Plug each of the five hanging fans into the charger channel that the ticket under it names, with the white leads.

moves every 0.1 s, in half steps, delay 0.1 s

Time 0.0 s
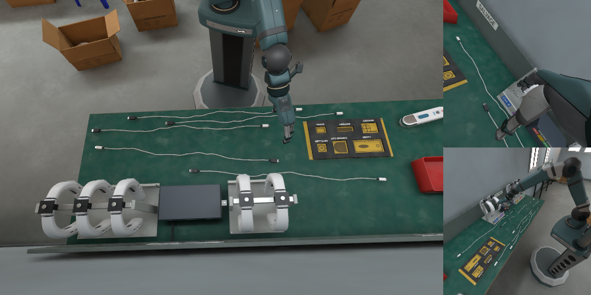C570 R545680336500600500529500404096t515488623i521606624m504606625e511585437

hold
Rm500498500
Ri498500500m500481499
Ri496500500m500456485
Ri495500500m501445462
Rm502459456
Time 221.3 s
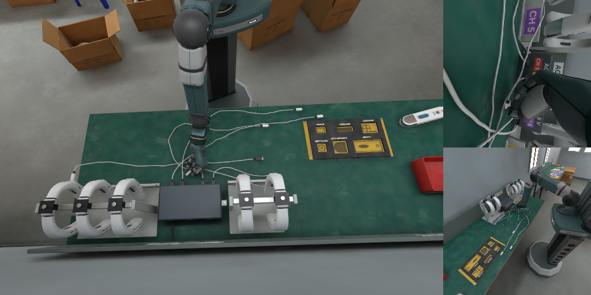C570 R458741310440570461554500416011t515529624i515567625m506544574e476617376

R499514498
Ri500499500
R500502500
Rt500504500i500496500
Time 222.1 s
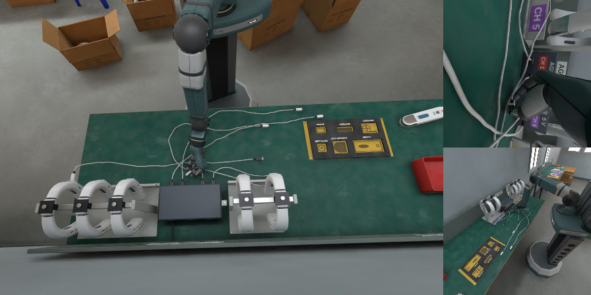C570 R458744310440569461554500416005t515533624i515563626m506543574e476619376

Rt500503500i501494500
Rt500503500i501494500
Rt500499500i500497500
Rt500507498i501491497m500500499
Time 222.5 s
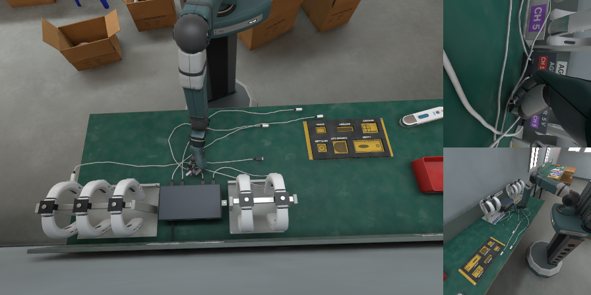C570 R458744310440569461554500416001t515535624i516558626m506543574e476619376

Rt501515495i502485494m500500497
Rt502520492i504481491
Rt502520493m500500497
Ri500482492m500500497
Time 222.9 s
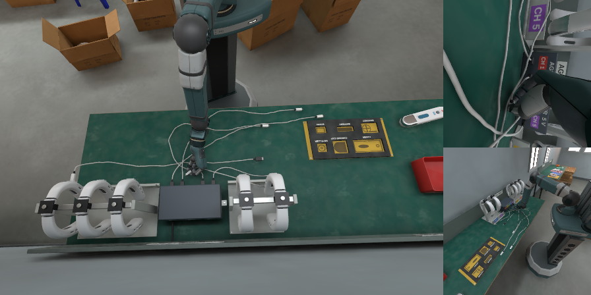C570 R458743310439569460554500416000t515536624i524553625m506544571e476619376

Ri492487494m500500497
Rt507515495i492490496m500500497
Ri495487494m500500497
Rt511516495i503482492m500500497
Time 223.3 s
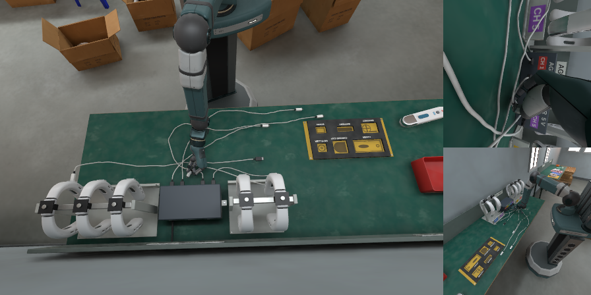C570 R458744310440570461554500416000t506539623i517554625m506544568e476619376

R503490501
R503478503m500500497
R506468505
R506464506
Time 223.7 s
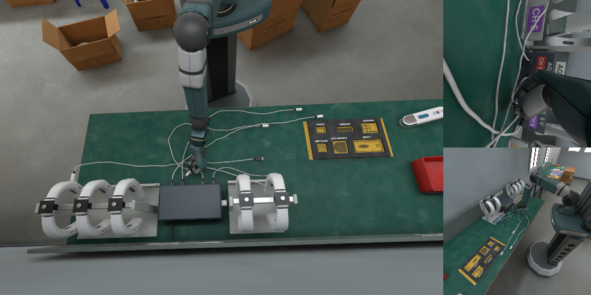C570 R458741310440570461554500416000t507538623i516554625m507544564e476615377

R505454511t510518494m500501499
R503444518
R502434527
R499428532
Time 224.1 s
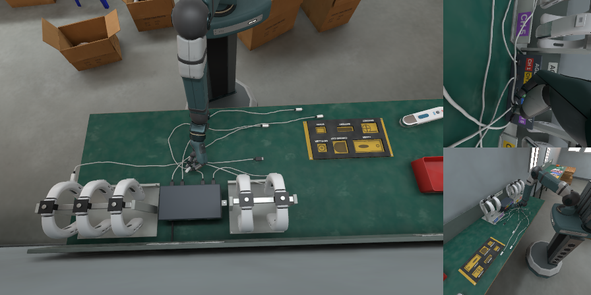C570 R460730313440570461555500416000t507538623i517554625m507545563e477604380

R498428534
R499428536500502500500
R498446528
R497476511
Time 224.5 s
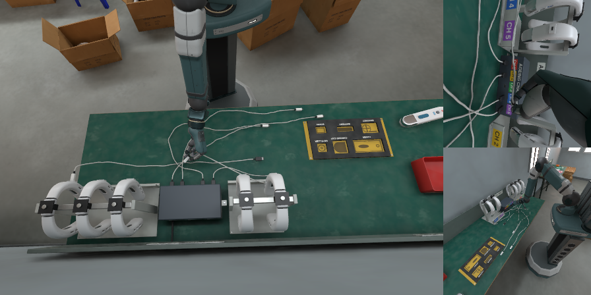C570 R460715321440569461554500416000t507538623i517554625m507545563e478590388

hold
hold
hold
hold
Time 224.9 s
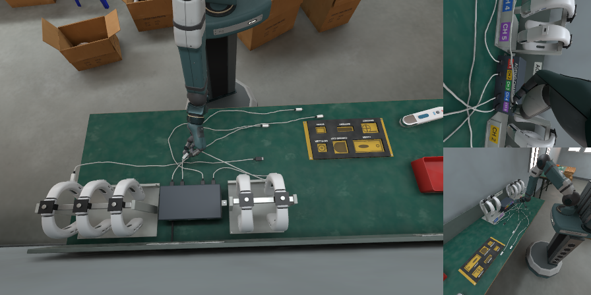C570 R459714321440570461554500416000t507538623i517554625m507545563e478589388

R500500500
R515486502500496500500
R541462504500492500500t510517494i503484493
R561442506500488500500
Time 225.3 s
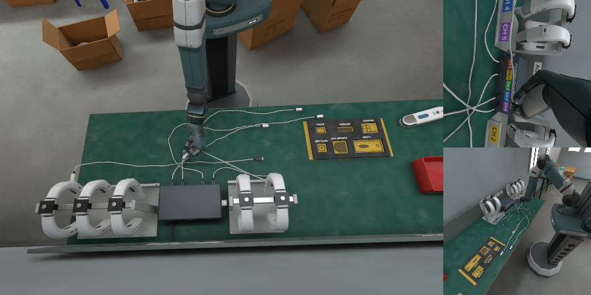C570 R461713321440570461555500416000t507538623i517554625m507545563e479589388

R569438508500486500500
R571438507500486500500t508514495i497485493
R575436506500484500500
R579434505500484500500t510513496
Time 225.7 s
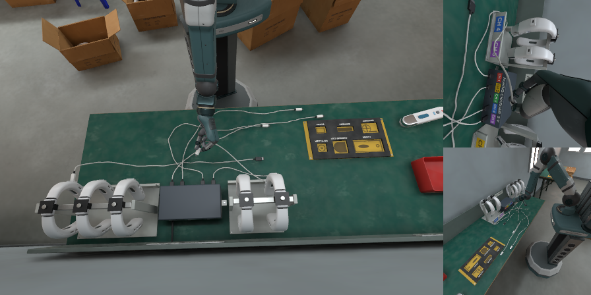C570 R476699323444569454564500423000t507540622i519553625m507545563e488575399

R581434506500482500500i503485494
R583432505500482500500
R585432503500482500500
R587432502502482499500
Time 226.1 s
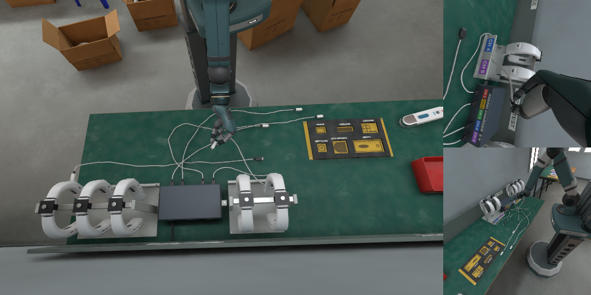C570 R491686324450569448572500430000t509538623i520553625m507545563e493567407

R589434504502482499500
R590436506499482498500
R592442507499480498500
R596448506500480500500
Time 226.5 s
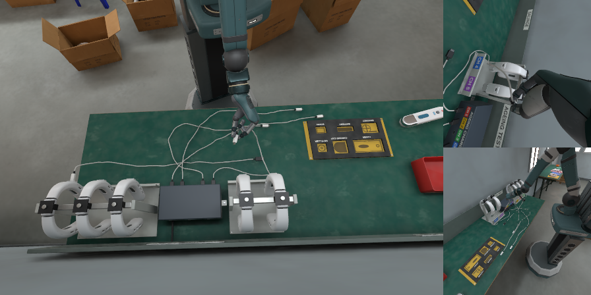C570 R512670324458569441581500442000t509539623i521553625m507545563e499559421

R600454506500480500500
R603458508500480500500
R604462510500480500500
R605462509500480500500t509515495i498484493
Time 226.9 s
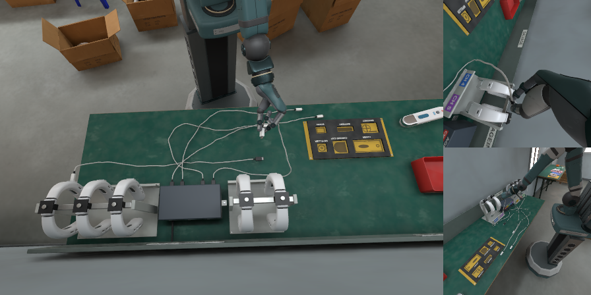C570 R533661325467569436589500455000t509539623i521553625m507545563e503557427

R603462508500480500500
R593454509500482500500
R576442510499486498500
R555430510499490498500t510516494i502484493
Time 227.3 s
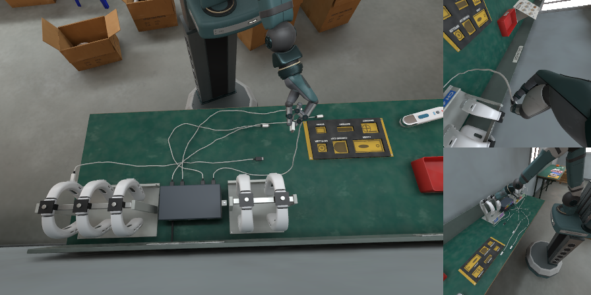C570 R553652327476569432594501467000t509537623i517554626m507545563e506556431

R536426508
R523422507500496500500
R516422505500496500500
R512440505
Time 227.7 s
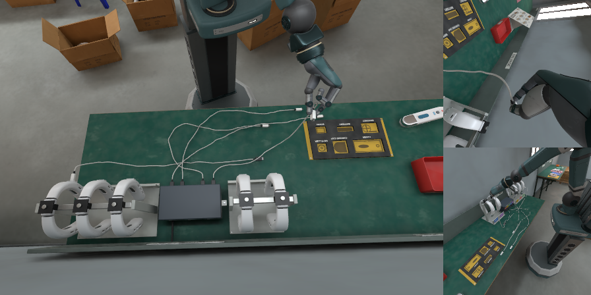C570 R560636328479569431596500472000t511536624i516554625m507545563e503554438

R507470502t507518494i503485494
hold
hold
hold
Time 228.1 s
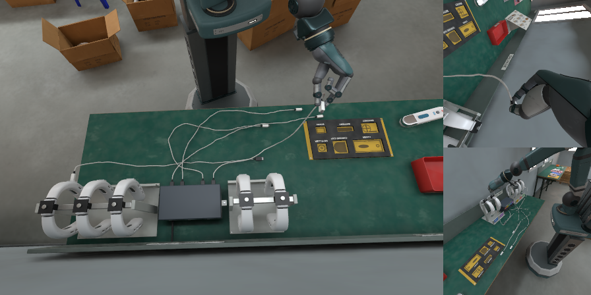C570 R561630328480569431596500472000t511537624i518554626m507545563e503553439

Rt506517494i501484493
hold
hold
hold
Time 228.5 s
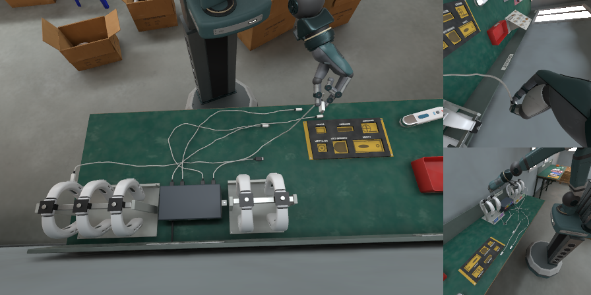C570 R561630328480569431596500472000t510537624i516555625m507545563e503553439

hold
Rt505517494
hold
hold
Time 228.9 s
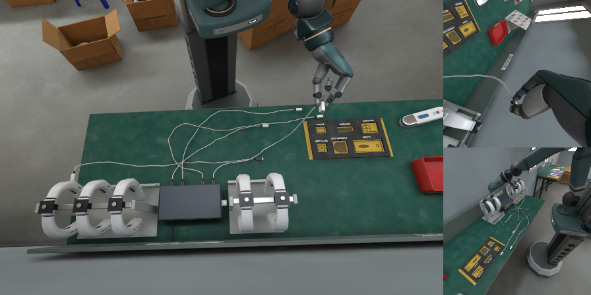C570 R561630328480569431596500472000t510537623i516555625m507545563e503553439

R454492502500508500500
R409486505500516500500
R387482508500520500500
R387482506500520500500
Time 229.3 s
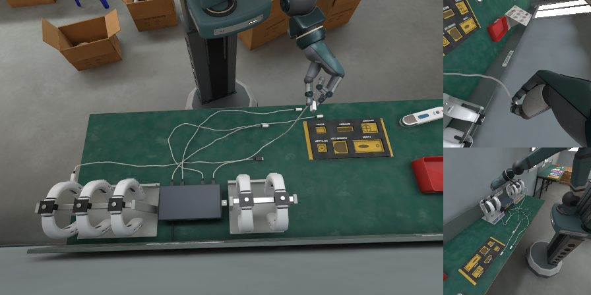C570 R549628329475569432594500466000t509537623i516554625m507545563e498552445

R388486503501522502500
R387492502503522501500
R384500503500524500500
R384512503500524500500
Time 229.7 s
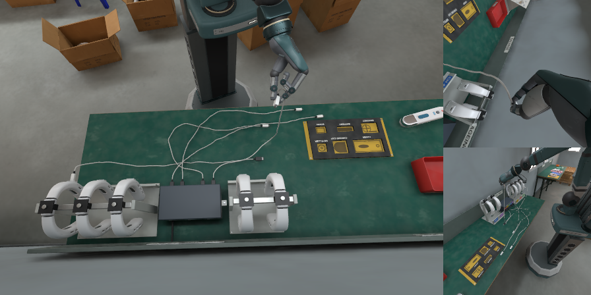C570 R526626331465570437587500452000t509537623i516554625m507545563e493551453

R388526503501524502500t505516495
R388536503501524502500
R390542503500524500500
R390546503500524500500
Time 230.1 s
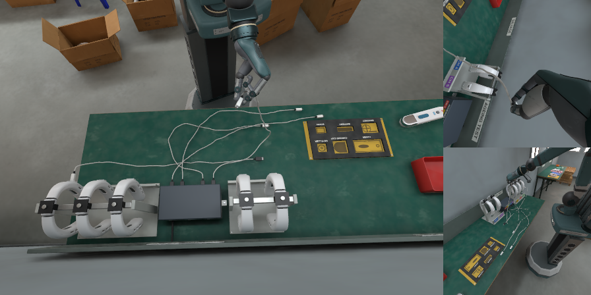C570 R503631332455569444578500437000t508537623i516554625m507545563e492551454

R392548504501524502500
R392546504501524502500
R392546504500524500500
R392546504500524500500
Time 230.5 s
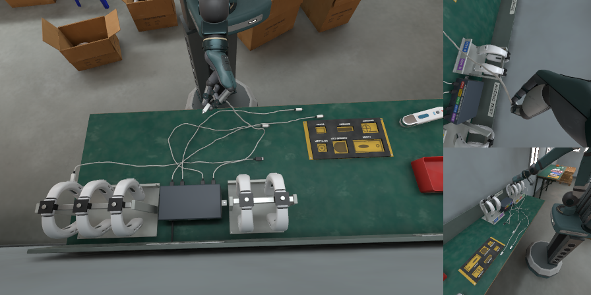C570 R482641333446569452566500425000t507537623i516554625m507545563e491551449

R390548505501524502500
R390548505501524502500
R393550506501522502500
R395552506503520503500
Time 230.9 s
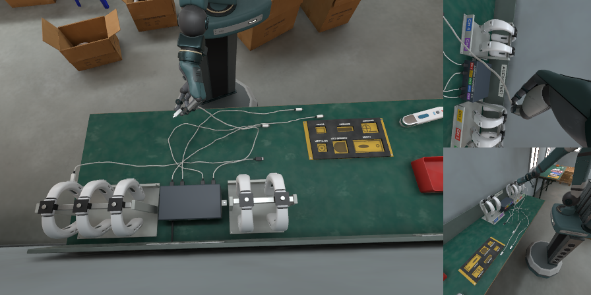C570 R463650334440570461554500416000t507537623i516554625m507545563e489552442

R397556505509516508500
R399562506512510511500
R406570508515504514500
R411574509520500517500
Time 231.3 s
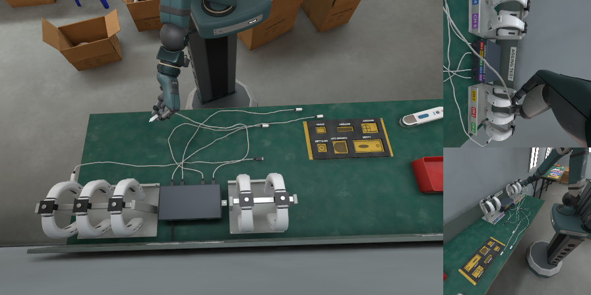C570 R439663336432568473544508410000t507537623i516554625m507545563e480557428

R413576508522496518500
R413576510524494518500
R415576510526494515500
R417576509525494513500
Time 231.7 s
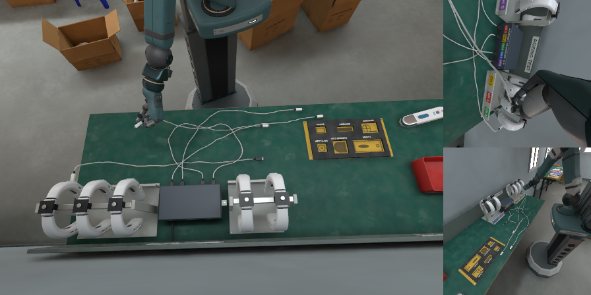C570 R421679338424563482544528415000t507537623i516554625m507545563e469565416

R417576509525492513500
R417576509523490512500
R418576511522490510500
R419574510521490508500
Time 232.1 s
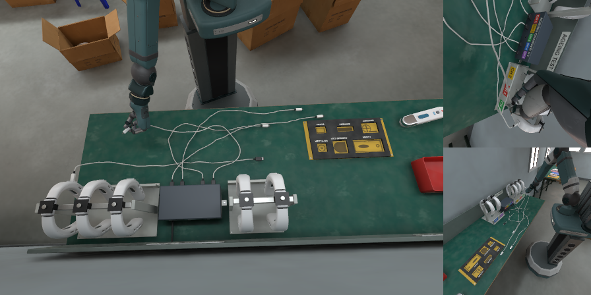C570 R404695340420559488546546424000t507537623i516554625m507545563e457577407

R428570510519492507500
R435568508514496504500
R444566507509500503500
R452562507
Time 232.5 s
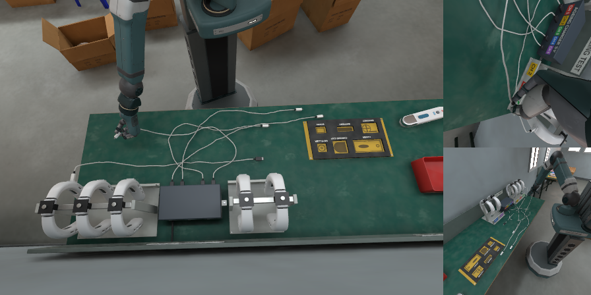C570 R389710342418557491547557433000t507537623i516554625m507545563e447590402

R458560505503504501500
R461558504500506500500
R462558506500506500500
R466552504500504500500
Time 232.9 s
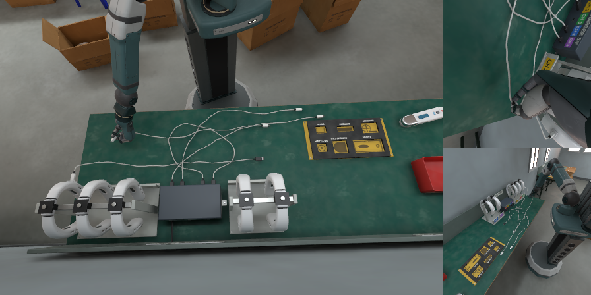C570 R380721343418557494545559433000t507537623i516554625m507545563e441599400

R480532502
R494512500
R500500500498500501500t505517495
hold
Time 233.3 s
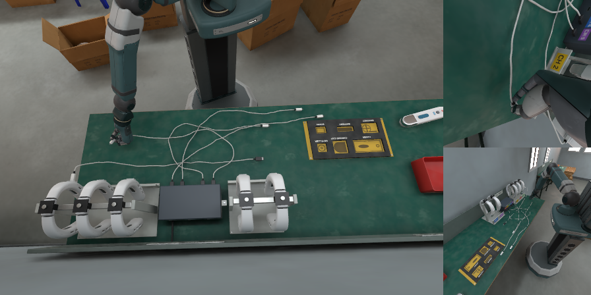C570 R375729343417556496543559432000t507537623i516554625m507545563e438607399

hold
hold
hold
R498514501500500500500
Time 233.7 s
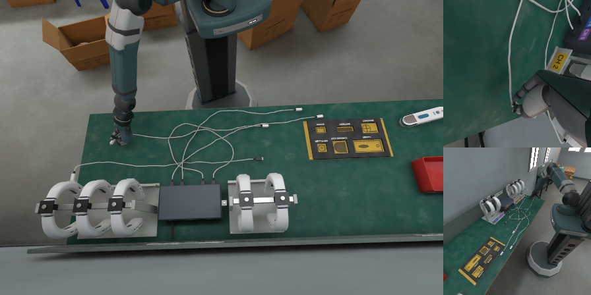C570 R376729343417556496543559431000t505538623i516553625m507545563e438607399

R496528501t509515495
R496536499
R496532499
R496532499
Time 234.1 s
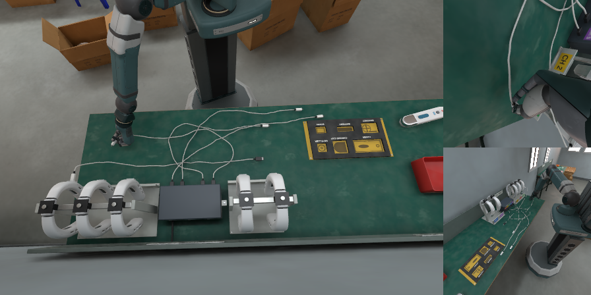C570 R375733343417556496543559432000t505538623i517553625m507545563e437611398

R496532499500502500500
R496532499
R498528501
R500522500
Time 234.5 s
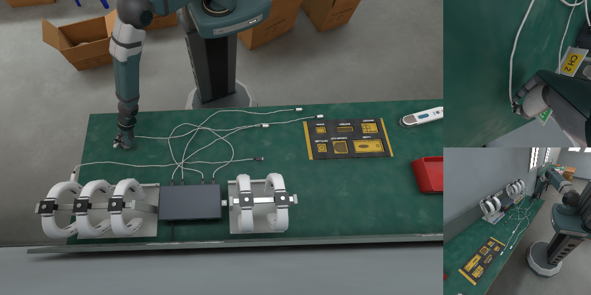C570 R374741343417556497543559431000t505538623i517553625m507545563e435618397

R500514500t507512497i502489496
R500508500t502504499i500496499
Rt500499500i500501500
Rt500497500i499503500
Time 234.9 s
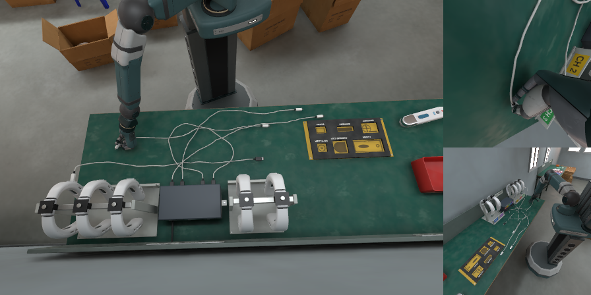C570 R374744343417556497543559431000t505537623i517554625m507545563e435620396

Rt501496500i500505500
Rt506492500i499511500m500498503
Rt509492501i498513500m500499507
Rt508496501i498514501m500499505
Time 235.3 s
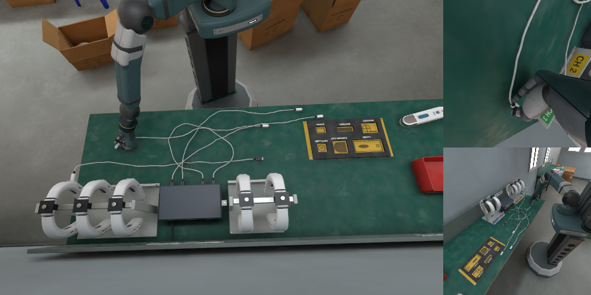C570 R374744343417556497542559431005t508530623i517557624m507544565e435620397

Rt505500501i498514502m500500503
Ri498513502m500500502
R502504499i498514502
R508504500m500500502
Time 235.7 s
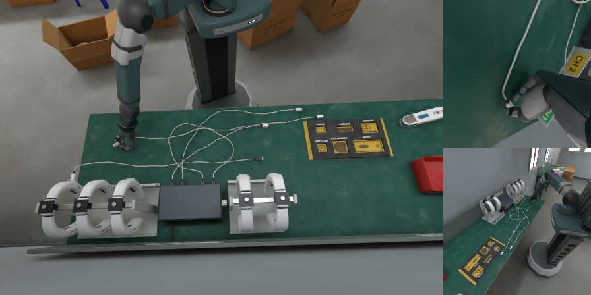C570 R373743343417556497542559431009t514528624i516561623m507543570e435620397

R517504501500498500500i498514503m500500502
R522504504m499500502
R524504503502496499500m499500502
R526498502m500500502
